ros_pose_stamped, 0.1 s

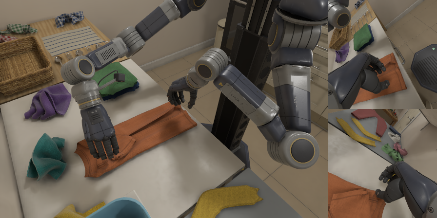R 597 69 887, 2 9 -100, 13 99 9, 27, tips 15 26 124, 21 67 125, 4 68 125, -13 68 121, -28 70 109. L 293 43 882, -1 10 -100, -9 99 10, 27, tips 15 -26 124, 21 -68 126, 4 -68 126, -13 -68 122, -28 -70 109. Base. Camera 673 458 1415, -40 -58 -71, -82 57 0
right_pose: {position: {x: 0.5974, y: 0.0695, z: 0.8872}, orientation: {x: 0.065, y: 0.997, z: 0.044, w: 0.005}}
right_gripper: {position: 0.0267}
right_thumb: {thumb_x: 0.0148, thumb_y: 0.0259, thumb_z: 0.1244}
right_index: {index_x: 0.0211, index_y: 0.0674, index_z: 0.1255}
right_middle: {middle_x: 0.0042, middle_y: 0.0677, middle_z: 0.1252}
right_ring: {ring_x: -0.0126, ring_y: 0.0679, ring_z: 0.1213}
right_little: {little_x: -0.0279, little_y: 0.0703, little_z: 0.1088}
left_pose: {position: {x: 0.2932, y: 0.0432, z: 0.8824}, orientation: {x: 0.044, y: -0.998, z: -0.050, w: 0.003}}
left_gripper: {position: 0.0266}
left_thumb: {thumb_x: 0.0152, thumb_y: -0.0261, thumb_z: 0.1244}
left_index: {index_x: 0.0213, index_y: -0.0676, index_z: 0.1256}
left_middle: {middle_x: 0.0038, middle_y: -0.0678, middle_z: 0.1257}
left_ring: {ring_x: -0.0129, ring_y: -0.0676, ring_z: 0.1218}
left_little: {little_x: -0.0276, little_y: -0.0696, little_z: 0.1092}
base: {forward: 0.0000, left: 0.0000, turn_left: 0.000}

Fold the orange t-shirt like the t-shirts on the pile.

right_pose: {position: {x: 0.5986, y: 0.0648, z: 0.8875}, orientation: {x: 0.070, y: 0.997, z: 0.040, w: 0.002}}
right_gripper: {position: 0.0268}
right_thumb: {thumb_x: 0.0148, thumb_y: 0.0256, thumb_z: 0.1244}
right_index: {index_x: 0.0203, index_y: 0.0674, index_z: 0.1259}
right_middle: {middle_x: 0.0037, middle_y: 0.0680, middle_z: 0.1250}
right_ring: {ring_x: -0.0126, ring_y: 0.0676, ring_z: 0.1213}
right_little: {little_x: -0.0278, little_y: 0.0703, little_z: 0.1088}
left_pose: {position: {x: 0.3018, y: 0.0493, z: 0.8840}, orientation: {x: 0.044, y: -0.998, z: -0.051, w: 0.003}}
left_gripper: {position: 0.0269}
left_thumb: {thumb_x: 0.0149, thumb_y: -0.0261, thumb_z: 0.1248}
left_index: {index_x: 0.0211, index_y: -0.0681, index_z: 0.1257}
left_middle: {middle_x: 0.0042, middle_y: -0.0680, middle_z: 0.1255}
left_ring: {ring_x: -0.0129, ring_y: -0.0668, ring_z: 0.1215}
left_little: {little_x: -0.0275, little_y: -0.0698, little_z: 0.1091}
base: {forward: -0.0001, left: 0.0001, turn_left: 0.000}
